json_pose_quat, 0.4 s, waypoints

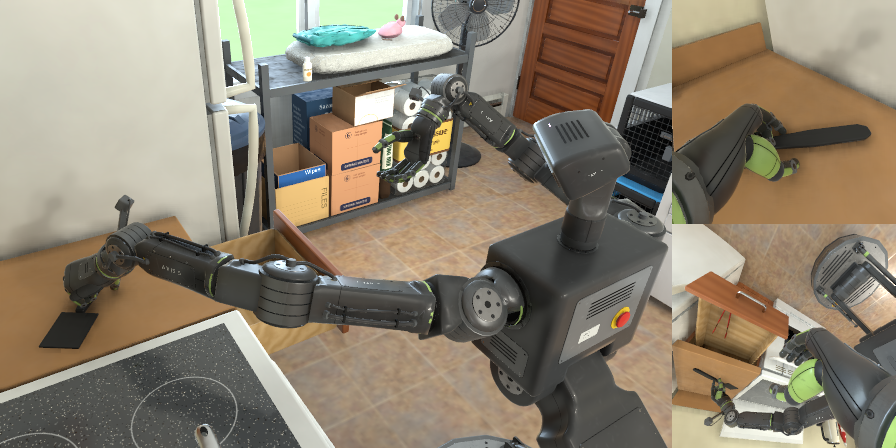R 455 122 357, 4 98 -18, -18 -17 -97, 45, tips 15 17 124, 21 77 125, 4 77 125, -12 78 122, -27 80 109. L 526 743 198, 46 -17 -87, -35 -94 0, 28, tips 17 -18 124, 16 -78 126, 6 -44 72, -10 -41 64, -21 -39 58. Camera -461 793 908, 72 -44 -54, -51 -86 1
{"right": {"position": [0.455, 0.122, 0.357], "rotation": [0.638, -0.764, 0.081, 0.042], "gripper": 0.045, "thumb": [0.015, 0.017, 0.124], "index": [0.021, 0.077, 0.125], "middle": [0.004, 0.077, 0.125], "ring": [-0.012, 0.078, 0.122], "little": [-0.027, 0.080, 0.109]}, "left": {"position": [0.526, 0.743, 0.198], "rotation": [0.043, 0.953, -0.170, 0.247], "gripper": 0.028, "thumb": [0.017, -0.018, 0.124], "index": [0.016, -0.078, 0.126], "middle": [0.006, -0.044, 0.072], "ring": [-0.010, -0.041, 0.064], "little": [-0.021, -0.039, 0.058]}}

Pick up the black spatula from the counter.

{"right": {"position": [0.455, 0.123, 0.357], "index": [0.021, 0.078, 0.125]}, "left": {"position": [0.522, 0.743, 0.193], "rotation": [0.047, 0.953, -0.174, 0.245], "gripper": 0.029, "thumb": [0.015, -0.016, 0.125], "index": [0.015, -0.077, 0.126]}}
